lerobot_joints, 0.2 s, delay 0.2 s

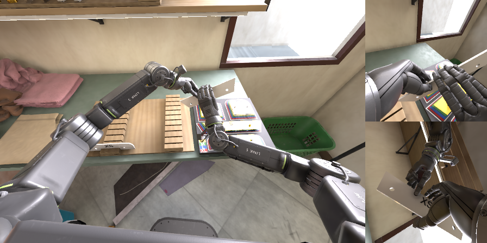R joints 46 35 -79 105 -64 -58 73, 589 -57 185, 97 -11 -21, 23 55 80, 62, tips 13 2 104, 18 77 106, 3 77 105, -11 78 102, -24 79 90. L joints 60 24 -55 83 -110 57 -125, 601 -20 182, -23 -69 -69, -97 16 17, 0, tips 12 -34 105, 21 -45 106, 5 -46 105, -8 -37 47, -18 -35 42. Torso joints 719. Base. Head 4 51. Camera 130 6 583, 63 5 -78, 8 -100 0
{"right_j1.pos": 46.1, "right_j2.pos": 34.6, "right_j3.pos": -78.8, "right_j4.pos": 105.2, "right_j5.pos": -64.0, "right_j6.pos": -58.3, "right_j7.pos": 72.6, "right_grip.pos": 77, "right_thumb_x.pos": 12.6, "right_thumb_y.pos": 2.0, "right_thumb_z.pos": 104.5, "right_index_x.pos": 17.6, "right_index_y.pos": 76.8, "right_index_z.pos": 105.7, "right_middle_x.pos": 3.2, "right_middle_y.pos": 76.6, "right_middle_z.pos": 105.2, "right_ring_x.pos": -10.8, "right_ring_y.pos": 77.6, "right_ring_z.pos": 102.5, "right_little_x.pos": -23.6, "right_little_y.pos": 78.6, "right_little_z.pos": 90.5, "left_j1.pos": 60.1, "left_j2.pos": 24.1, "left_j3.pos": -55.2, "left_j4.pos": 83.1, "left_j5.pos": -110.0, "left_j6.pos": 57.3, "left_j7.pos": -125.1, "left_grip.pos": 0, "left_thumb_x.pos": 11.7, "left_thumb_y.pos": -33.8, "left_thumb_z.pos": 104.7, "left_index_x.pos": 20.8, "left_index_y.pos": -44.5, "left_index_z.pos": 105.8, "left_middle_x.pos": 5.1, "left_middle_y.pos": -46.3, "left_middle_z.pos": 105.1, "left_ring_x.pos": -8.3, "left_ring_y.pos": -36.5, "left_ring_z.pos": 46.7, "left_little_x.pos": -18.4, "left_little_y.pos": -35.2, "left_little_z.pos": 42.4, "t1.pos": 718.6, "forward.pos": 0.0, "left.pos": 0.0, "turn_left.pos": 0.0, "pan.pos": 4.4, "tilt.pos": 51.0}

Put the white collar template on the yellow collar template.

{"right_j1.pos": 45.8, "right_j2.pos": 33.3, "right_j3.pos": -79.1, "right_j4.pos": 105.1, "right_j5.pos": -64.1, "right_j6.pos": -60.8, "right_j7.pos": 67.9, "right_grip.pos": 77, "right_thumb_x.pos": 12.6, "right_thumb_y.pos": 1.3, "right_thumb_z.pos": 104.4, "right_index_x.pos": 17.6, "right_index_y.pos": 76.8, "right_index_z.pos": 105.7, "right_middle_x.pos": 3.2, "right_middle_y.pos": 76.8, "right_middle_z.pos": 105.2, "right_ring_x.pos": -10.8, "right_ring_y.pos": 76.9, "right_ring_z.pos": 102.5, "right_little_x.pos": -23.6, "right_little_y.pos": 78.6, "right_little_z.pos": 90.7, "left_j1.pos": 60.1, "left_j2.pos": 24.1, "left_j3.pos": -55.2, "left_j4.pos": 83.2, "left_j5.pos": -110.0, "left_j6.pos": 57.3, "left_j7.pos": -125.1, "left_grip.pos": 0, "left_thumb_x.pos": 14.4, "left_thumb_y.pos": -49.8, "left_thumb_z.pos": 98.6, "left_index_x.pos": 17.9, "left_index_y.pos": -34.8, "left_index_z.pos": 101.4, "left_middle_x.pos": 4.7, "left_middle_y.pos": -40.7, "left_middle_z.pos": 102.6, "left_ring_x.pos": -8.4, "left_ring_y.pos": -36.7, "left_ring_z.pos": 46.5, "left_little_x.pos": -18.1, "left_little_y.pos": -35.2, "left_little_z.pos": 42.4, "t1.pos": 718.6, "forward.pos": 0.0, "left.pos": -0.1, "turn_left.pos": 0.0, "pan.pos": 4.5, "tilt.pos": 51.0}
